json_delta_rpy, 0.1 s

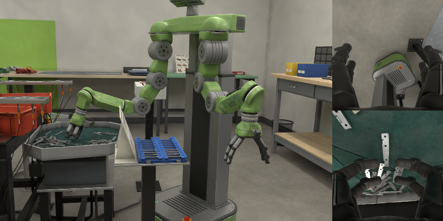R 538 -378 33, 24 -23 -94, 68 73 0, 24, tips 19 -20 130, 18 20 130, -18 20 131, -18 -20 130. L 245 539 114, 0 0 -100, 83 -56 0, 126, tips 18 74 147, 18 -74 147, -18 -74 147, -18 74 147. Base. Camera 1234 1228 514, -63 -75 -18, -77 64 2

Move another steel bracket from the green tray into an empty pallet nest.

{"right": {"position": {"x": 0.0, "y": -0.6, "z": -0.6}, "grip": 0.20}}
